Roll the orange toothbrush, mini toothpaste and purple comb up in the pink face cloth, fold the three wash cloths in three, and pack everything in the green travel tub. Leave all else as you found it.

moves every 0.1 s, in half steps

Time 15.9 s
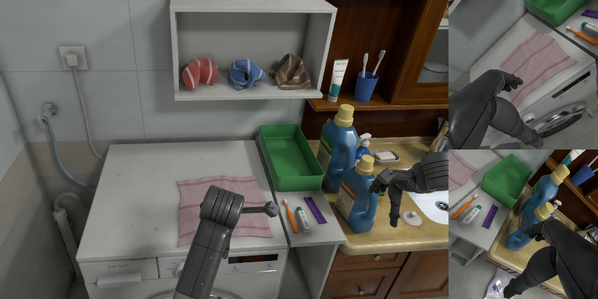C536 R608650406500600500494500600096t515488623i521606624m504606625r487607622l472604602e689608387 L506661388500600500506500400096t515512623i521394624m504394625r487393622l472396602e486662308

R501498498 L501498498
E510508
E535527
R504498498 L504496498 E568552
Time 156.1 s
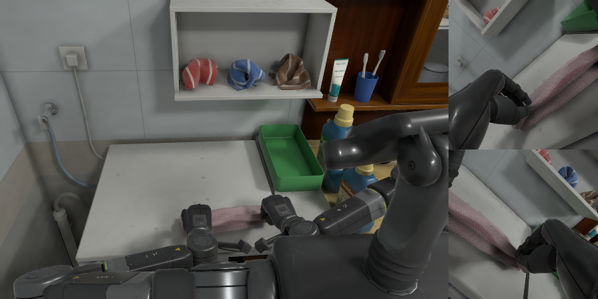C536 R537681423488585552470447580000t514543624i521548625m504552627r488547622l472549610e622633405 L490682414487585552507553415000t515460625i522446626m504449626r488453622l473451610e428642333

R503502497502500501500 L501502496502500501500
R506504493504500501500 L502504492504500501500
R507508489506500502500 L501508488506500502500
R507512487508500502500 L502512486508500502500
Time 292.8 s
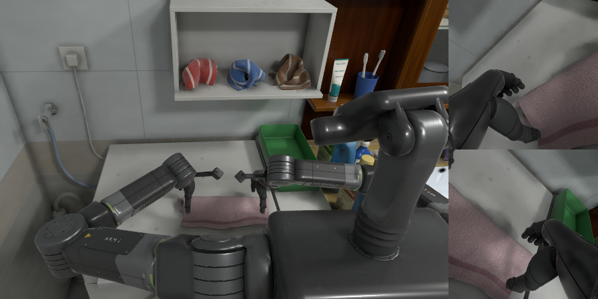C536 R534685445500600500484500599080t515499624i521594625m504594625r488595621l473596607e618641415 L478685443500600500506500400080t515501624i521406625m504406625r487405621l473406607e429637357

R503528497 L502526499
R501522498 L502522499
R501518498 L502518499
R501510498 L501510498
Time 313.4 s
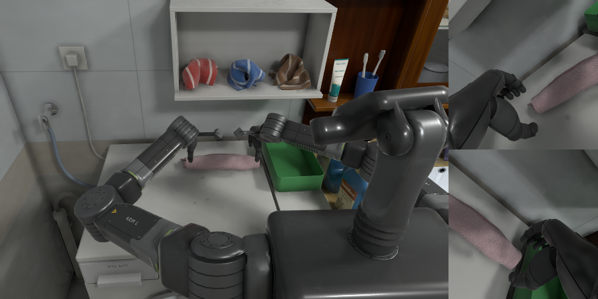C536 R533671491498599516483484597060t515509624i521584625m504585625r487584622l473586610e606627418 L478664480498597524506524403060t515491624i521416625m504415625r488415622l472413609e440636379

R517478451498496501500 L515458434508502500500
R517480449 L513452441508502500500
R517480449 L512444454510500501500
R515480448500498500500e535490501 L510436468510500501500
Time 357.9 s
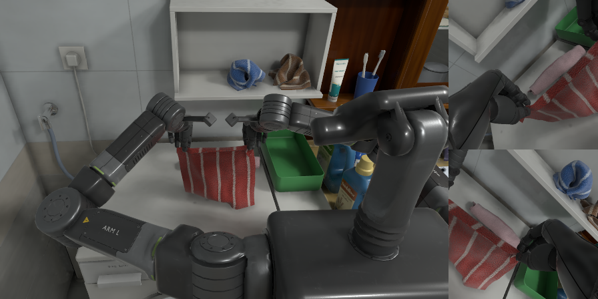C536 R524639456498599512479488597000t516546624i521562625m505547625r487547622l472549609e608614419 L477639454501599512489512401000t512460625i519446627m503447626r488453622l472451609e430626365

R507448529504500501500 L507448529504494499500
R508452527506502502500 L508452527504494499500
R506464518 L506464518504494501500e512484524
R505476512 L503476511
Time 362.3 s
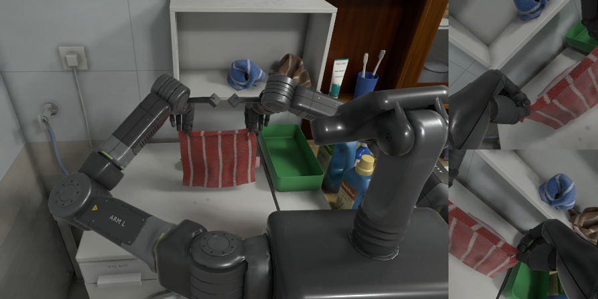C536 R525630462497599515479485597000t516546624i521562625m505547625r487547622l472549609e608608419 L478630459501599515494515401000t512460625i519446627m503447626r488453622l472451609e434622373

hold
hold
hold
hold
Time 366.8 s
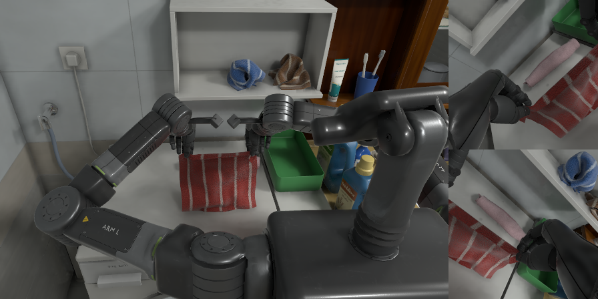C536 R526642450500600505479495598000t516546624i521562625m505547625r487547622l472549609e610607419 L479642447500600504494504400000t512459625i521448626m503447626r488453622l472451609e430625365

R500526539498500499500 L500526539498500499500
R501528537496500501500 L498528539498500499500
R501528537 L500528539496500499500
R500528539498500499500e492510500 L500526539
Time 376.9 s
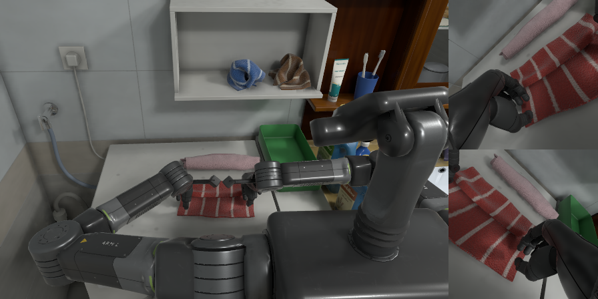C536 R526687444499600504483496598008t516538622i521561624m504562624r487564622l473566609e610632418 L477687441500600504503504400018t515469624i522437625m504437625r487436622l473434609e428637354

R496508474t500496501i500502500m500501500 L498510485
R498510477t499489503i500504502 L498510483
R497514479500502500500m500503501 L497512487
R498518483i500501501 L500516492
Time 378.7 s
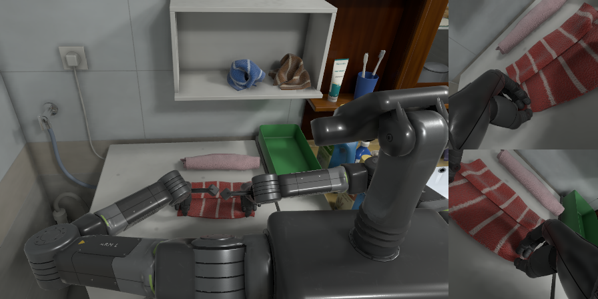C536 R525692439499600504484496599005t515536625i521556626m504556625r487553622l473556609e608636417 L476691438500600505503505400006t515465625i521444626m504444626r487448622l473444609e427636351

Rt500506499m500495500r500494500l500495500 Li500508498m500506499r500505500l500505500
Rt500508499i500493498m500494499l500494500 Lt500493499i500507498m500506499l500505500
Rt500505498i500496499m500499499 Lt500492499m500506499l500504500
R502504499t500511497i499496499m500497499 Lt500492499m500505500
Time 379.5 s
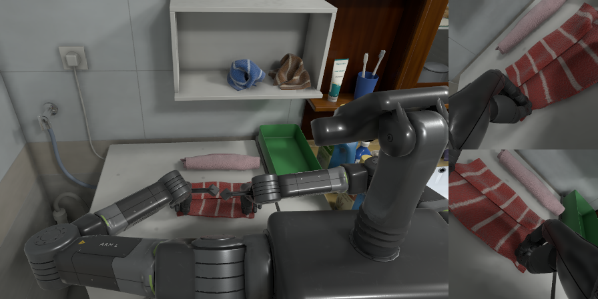C536 R524692438500600504484496599000t514545623i522551626m504550624r487547622l472549609e608636417 L477691438500600504503504400000t514459625i521452625m504451625r487453622l472451609e427636351

hold
hold
hold
hold
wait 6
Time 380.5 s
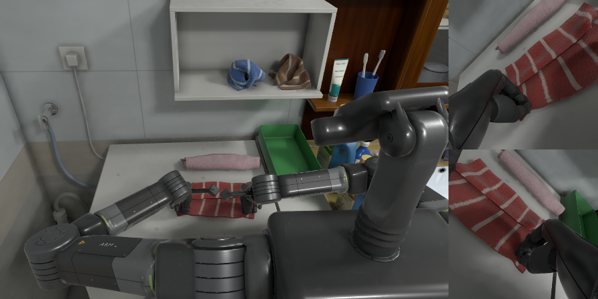C536 R524692438499600504484496599000t514545623i522551626m504550624r487547622l472549609e608636417 L477692438500600504503504400000t513457625i519450625m505453625r487453622l472451609e427636351

R503490505496500499500 L499492504496500501500
R503480511494500500500 L498482508492500500500
R503474513492500500500 L499474512492500500500t503481492
R501472513492500500500 L503472511492500500500
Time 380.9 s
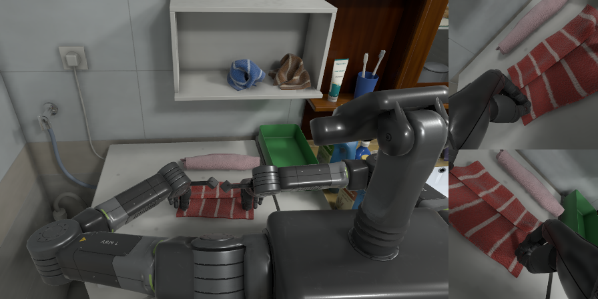C536 R525688440500600499484501599000t514546623i522551626m503550624r487547622l472549609e609635417 L476688440500600499503499400000t513457625i519450625m505452625r487453622l472451609e427636353

R501472511492500500500 L504472509492500500500
R502472509492500500500 L502472507492500500500
R501482504494500500500r500504500l500504500e497484503 L501480504t502497499i502501500m499498500r500496500l500496500
hold
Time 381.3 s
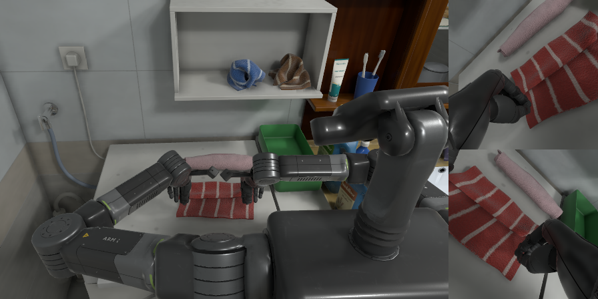C536 R524684442500600494484506599000t514546623i522551626m503550624r487548622l472550609e609632418 L476684441501600494503494400000t514458625i520449626m504451625r487451622l473449609e428635357

Rt503511496i499492497m501498499 Lt502496499i501502499m500499500r500497500l500497500
Rt501501499i499497499m500501500
R502498499t501500499i500497499 Lt501497499i500502499
Ri500497499 Lt501496499i500502499
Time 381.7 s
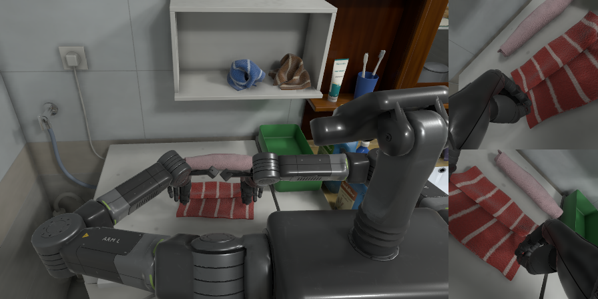C536 R524684442500600494484506599000t514544623i522552626m504551625r487551622l472553609e608631418 L476684441501600494503494400000t514458625i521449626m504450625r487449622l473447609e428635357

hold
Li499503499
hold
Rt501502500i499498499m501499500 Li500503499
Li500502499
Lt501497498
hold
Lt501497498i500503499
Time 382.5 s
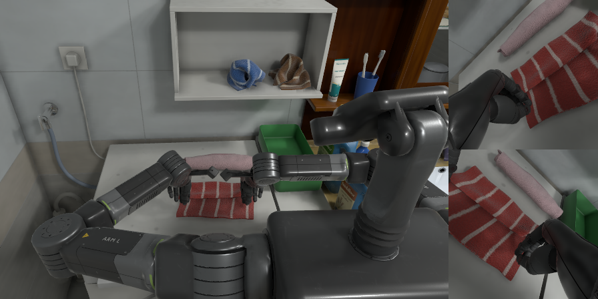C536 R524684442500600494484506599000t514543623i522552626m504551625r487551622l472553609e609631418 L476684441501600494503494400000t514458624i521448626m504450625r487449622l473447609e428635357

Lt501496498
R502500494502500501500t500498500i500501500m500503500r500503500l500503500 L503500497t500499500i500499500m500497500r500497500l500497500
R500502492506500500500t500490501i501508501m500508501r500510500l500508500 L503502495504500501500t500508500i500491501m500490500r500492500l499491500
R499506487508500500500t500484500i501514500m500513501r500514500l500511500 L502506492508500500500t500514500i500486500m500483502r500487500l500490500
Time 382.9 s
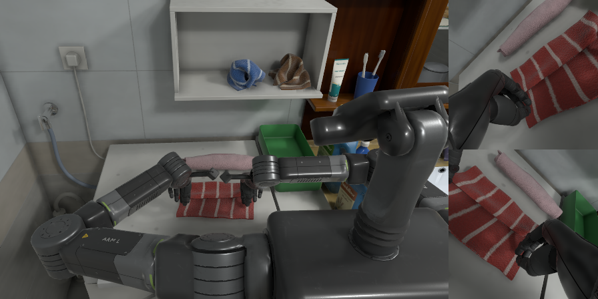C536 R524685441500600497484503599002t514539624i522556626m504556625r487556622l472557609e608632418 L476685441500600496503496400001t514461624i522444626m504445625r487445622l472442609e428635356

R500506485508500502500i500515501m500511500l500508500 L503506490508500500500t500514500i500486500m500488500r500491499l500489500
R500508485508500502500t501491500i499508500r500507500l500507500 L503508490508500500500i499492500m500493500r500492500l500492500
R501506488510500501500l500505500 L502506492510500501500t500503501i499498500l500495500
R499506487508500500500t501499500i499499499 L502506492508500502500
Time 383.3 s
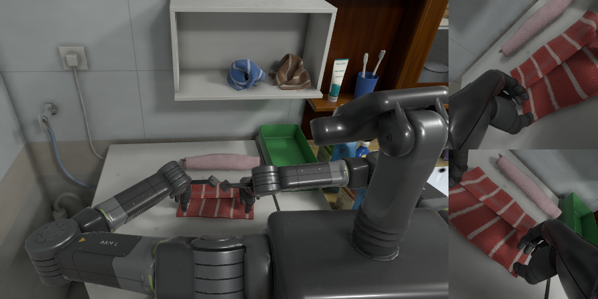C536 R524687439499600503484497599023t515527624i522566626m504565625r487565622l472566609e608633417 L476687440500600503503503400023t514472624i521434626m504435625r487435622l472432609e427635353

R501506490506500500500 L504504493506500502500
Rt500501500
R501500496t500501501
hold
hold
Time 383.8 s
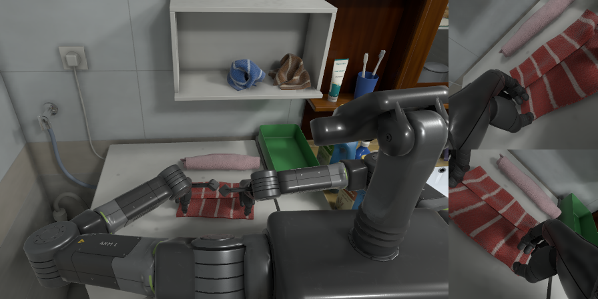C536 R523688438499600505484495599022t515528624i521566626m504565625r487566622l472567609e607634417 L476688439500600504503504400022t515472625i521435626m504435625r487434622l472432609e427635352

R502504499 L501504498
R502510499 L501510498
R502514499 L503514497
R501514498 L502514499
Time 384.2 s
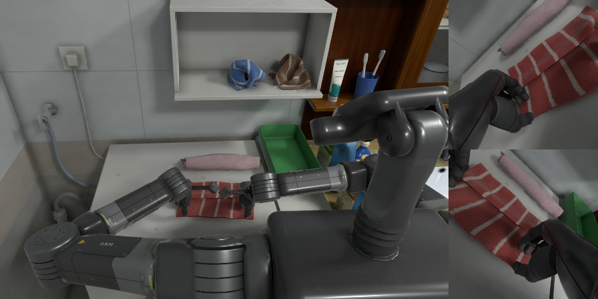C536 R524690438499600505484495599022t515528625i521566626m504565625r487566622l472567609e607635417 L476690439500600504503504400022t515472625i521435626m504435625r487434622l472432609e427636351

R501514498 L502514499
R502512499 L502512499
R502506499 L503508497
hold
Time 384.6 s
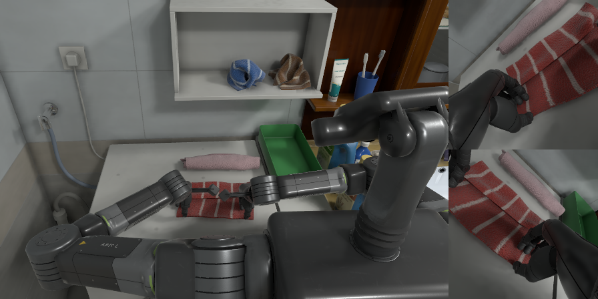C536 R523692438499600505484495599021t515529624i521566626m504565625r487566622l472567609e607636417 L477692439500600505503505400021t514471625i521435626m504435625r487434622l472432609e427637351

L501506498500500500500t501500500
hold
Rt500502500i500497500m500498500r501496500l500496500 Lt501496500i500504500m500503500r500503500l500503500
Rt500505500i500495500m500496500r501494500l500494500 Lt501494500i500506500m500505500r500505500l500505500
Ri500494500 Li500506500m500505500r500505500l500506500
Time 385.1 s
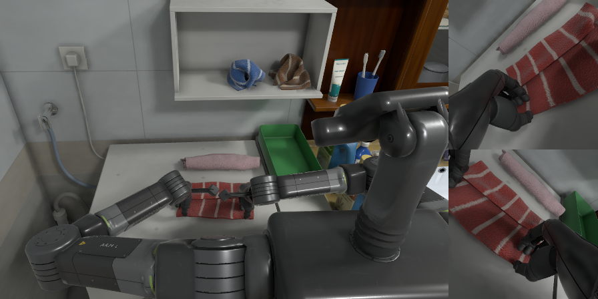C536 R523692438499600505484495599016t515531624i521563626m504562625r488561622l472563609e607636417 L476692439500600505503505400015t515468625i521438626m504438626r487438622l472436609e427637351

Rt500505500i500494500m500496500r500494500l500494500 Lt500495500i500507500m500505500r500505500l500506500
Rt500505500i500494500m500496500r500494500l500494500 Lt500495500i500507500m500506500r500505500l500506500
Ri500493499m500496500r500494500l500494500 Lt500494500i500507500m500506500r500505500l500506500
Rt501505500i500493499m500495500r500494499l501494500 Lt501493499i500508499m500506499r500506500l500506500
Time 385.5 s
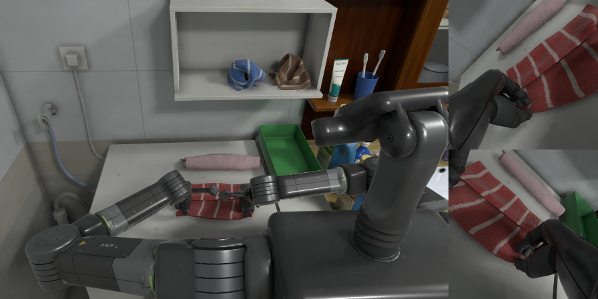C536 R523692438499600505484495599007t515536625i521557626m504558625r488555622l472556610e607636417 L476691439500600505503505400005t514464625i521445627m504443626r487444622l472443609e427637351

Rt500505500i500493499m500495500r500494499l501494500 Lt501493499i500508498m500506499r500506500l500506500
Rt500505500i500494500m500495500r500495500l500494500 Lt501493499i500508498m500506499r500506500l500506500
Rt500506500i500495500m500495500r500495500 Lm500505500r500506500l500505500
Rt500508499i500494498m500494499 Lt500499500m500506500r500505500
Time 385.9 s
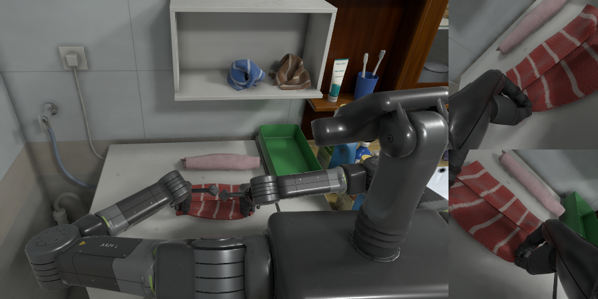C536 R523692438499600505484495599000t515538626i521551626m504555626r488549622l472550610e607636417 L476691439500600505503505400000t515462625i521451625m504447626r487451622l472450610e427637351

R504506501t500504499m500493499 Lt500499499m500504499
Rt501512496i499495498m500496498 Lt501488497i499504499m500504498
Rt502519493i499493498m500494497l501499500 Lt502479493i499508497m500505497
Rt503527489i498489496m500493496 Lt503473490i499511495m500507496
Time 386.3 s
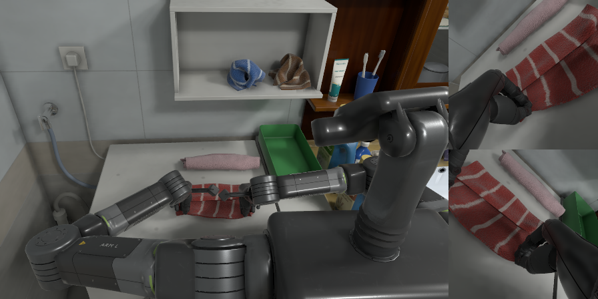C536 R523692438499600505484495599000t515540625i521547625m504555626r488547621l472549610e607636417 L477692439500600505503505400000t514459625i521452625m504448626r487453622l472451610e427637351

hold
Rm501492496
Li495509496
hold
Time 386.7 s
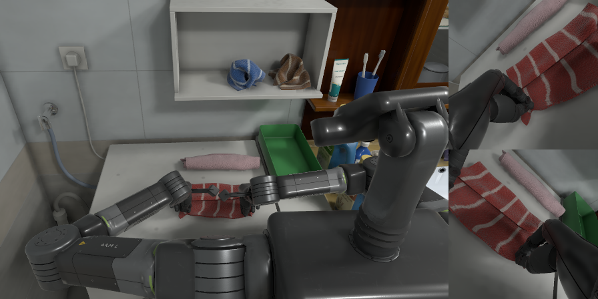C536 R523692438499600505484495599000t514540625i519548625m503555626r488547621l473549610e607636417 L476692439500600505503505400000t514450622i524455624m503450625r487453622l472451610e427637351

hold
hold
Li497509496
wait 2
L502496501
L502488499
L502482499
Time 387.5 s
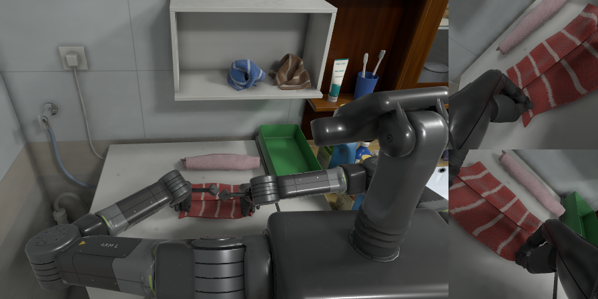C536 R523692438499600505484495599000t514540625i519548625m504555626r488547621l473549610e607636417 L476691439500600505503505400000t514450622i523455624m503450625r487453622l472451610e427637351

L502480501
L502486501
hold
hold
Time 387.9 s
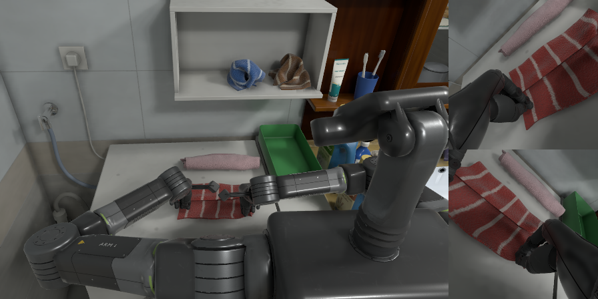C536 R523692438499600505484495599000t514540625i519548625m504555626r488547621l473549610e607636417 L477689439500600505503505400000t514450622i523455624m503450625r487453622l472451610e427636351

Lt502502501i497497501m501501500r500496500l500497500
hold
Lt502503501
Lt502505501i500498501m500501500
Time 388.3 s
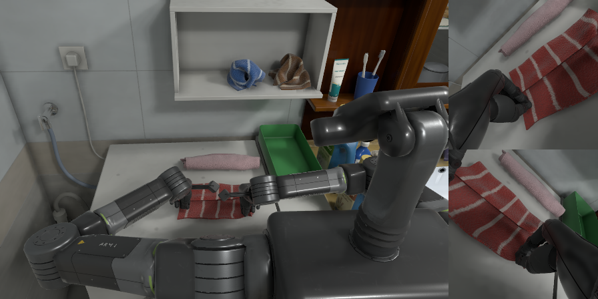C536 R523692438499600505484495599000t514540625i519548625m504555626r488547621l473549610e607636417 L476689439500600505503505400000t512451622i521452625m503449626r487449622l472448610e427636351

Lt502505501i501498501m500501500
Lt501505501i502497501
Lt501505501m500500499
Lm500499500
Lt500502500i501497501m499500500
Li502497501l500499500
Lt500507501i502493502m500496501r500496500l500496500
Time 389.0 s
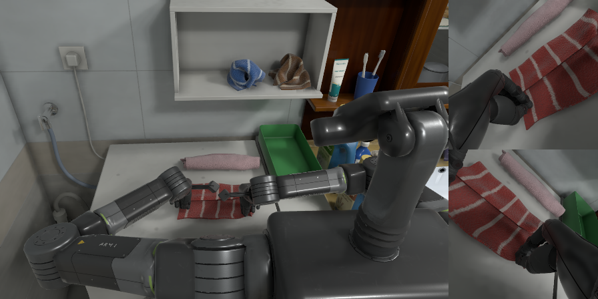C536 R523692438499600505484495599000t514540625i519548625m504555626r488547621l473549610e607636417 L476689439500600505503505400000t512452621i523452625m502448626r487449622l472447610e427636351

L501498498t499517501i503485503m500489501r500489500l499491500
L501498496t499524501i502478503m499485501r500485500l499485500
Lt500519501i501482502m500484501r501489500l500489500
L503496497t501511501i499489500m501491500r500491500l500492500
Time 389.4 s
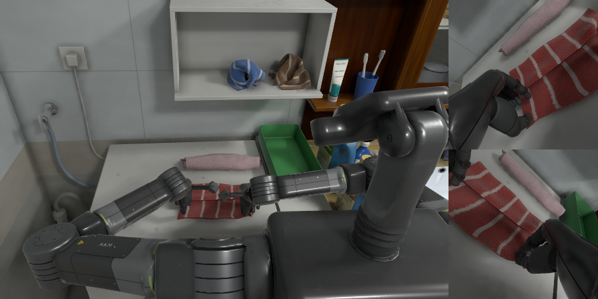C536 R523692438499600505484495599000t514540625i519548625m504555626r488547621l473549610e607636417 L476689438500600505503505400028t512474623i525431628m502432627r488435622l472433610e427636351

L503496495t502504501i498497499m501496499l501495500
L503498495t502501501i498501498m501500499
L503498495i498501499
Lt501499500i498501499m501500499
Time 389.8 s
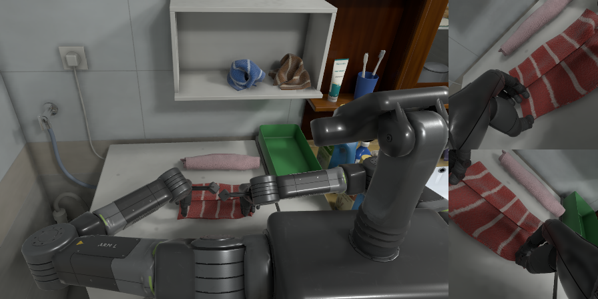C536 R523692438499600505484495599000t514540625i519548625m504555626r488547621l473549610e607636417 L477688437500600505503505400031t514477624i523431626m503431626r487431622l472430610e426635350

Lt501499500
L502498499
Lt501499501m500501500
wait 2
L502504501
L502510501
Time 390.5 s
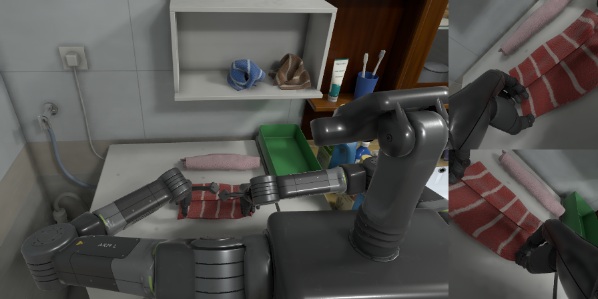C536 R523692438499600505484495599000t514540625i519548625m504555626r488547621l473549610e607636417 L477689437500600505503505400029t515475625i522431626m504432625r487431622l472429610e426635350

L502512499
L501512498
L502512501
L502510501
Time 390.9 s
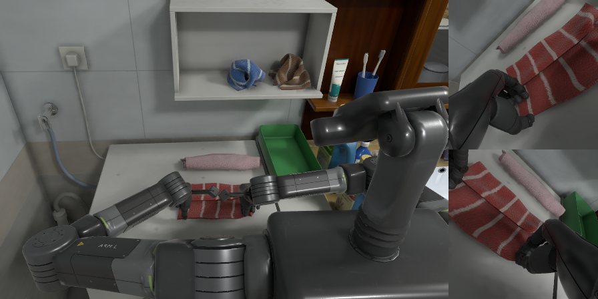C536 R523692438499600505484495599000t514540625i519548625m504555626r488547621l473549610e607636417 L477692437500600505503505400029t515475625i522431626m504432625r487431622l472429610e427637350

L502506499
Li499500500m500499500
Li499500499
hold
Lt501497500i500504500m500502500r500504500l500503500
Lt501495500m500505500r500506500l500505500
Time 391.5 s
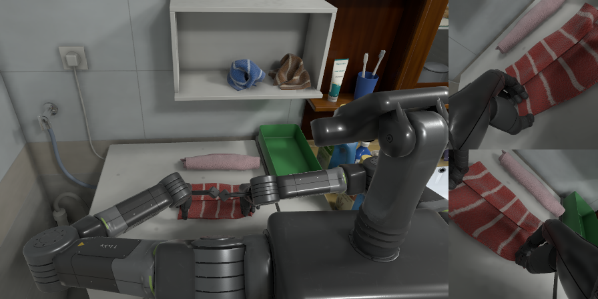C536 R523692438499600505484495599000t514540625i519548625m504555626r488547621l473549610e607636417 L477692437500600505503505400028t515475624i521432625m504432625r487432622l472430610e427637350

Ll500505500
Lt500495500i500506500m500505500r500506500l500506500
Lt500496500i500506500m500505500r500506500l500506500
Lt500496500i500506500m500505500r500506500l500506500
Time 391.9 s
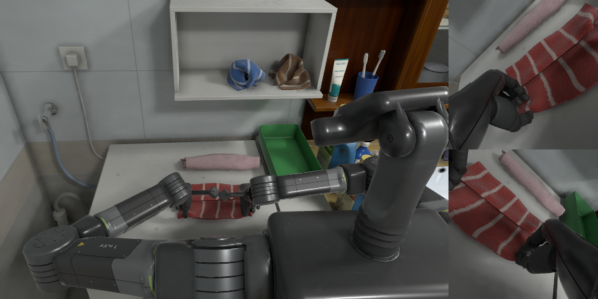C536 R523692438499600505484495599000t514540625i519548625m504555626r488547621l473549610e607636417 L477692437500600505503505400016t515469624i521438626m504437625r487439622l472437610e427637350

Lt500496500i500507500m500505500r500506500l500506500
Lt500495500i500507500m500505500r500506500l500506500
Lt500495500i500507499m500505500r500506500l500506500
Lt500495500i500508499m500506500r500506499l500506499
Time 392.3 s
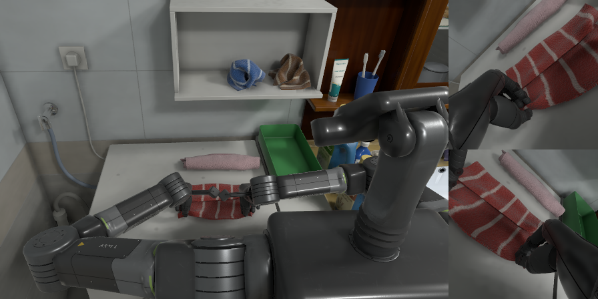C536 R523692438499600505484495599000t514540625i519548625m504555626r488547621l473549610e607636417 L477692437500600506503506400007t515465624i521443626m504442626r487446622l472443610e427637350

L501506498t500495500i500507499m500506500r500506499l500506499
Lt500494500i500507499m500506500l500505500
Lt500498499i500503499m500506499
Lm500507499
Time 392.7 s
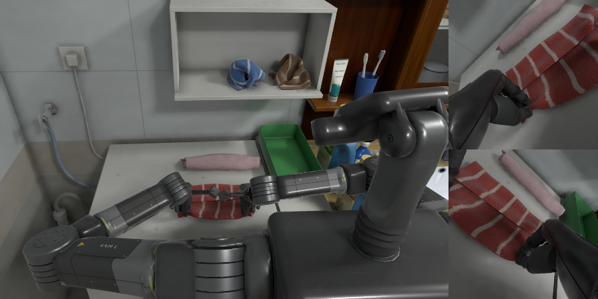C536 R523692438499600505484495599000t514540625i519548625m504555626r488547621l473549610e607636417 L477691437500600506503506400002t515464626i521447626m503447626r487452621l472450610e427637350

Lt501487496i499509497m501504498
Lt502478493i499512496m501504497
Lt503471489i498514494m501505496
Li498515494
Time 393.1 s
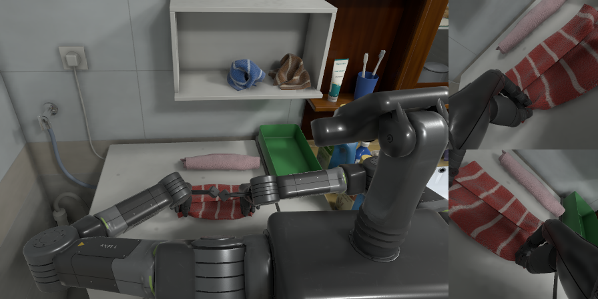C536 R523692438499600505484495599000t514540625i519548625m504555626r488547621l473549610e607636417 L477692437500600505503505400000t514463625i519447626m504448626r487453621l472451610e427637350

R504506499500500500500
hold
hold
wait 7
R504502501498500499500 L501502498
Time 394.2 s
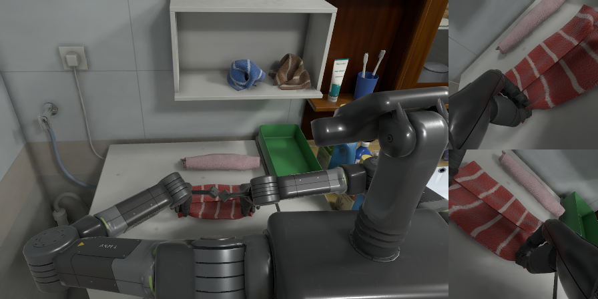C536 R523692438499600506484494599000t514540625i519548625m504555626r488547621l473549610e607636417 L477692437500600505503505400000t514463625i519447626m504449625r487453621l472451610e427637350

R503496503 L500498500496500499500
R504488507496500499500 L501488504494500500500
R505478512494500500500 L500476506494500500500
R504468516492500500500e500476506 L502466509492500500500
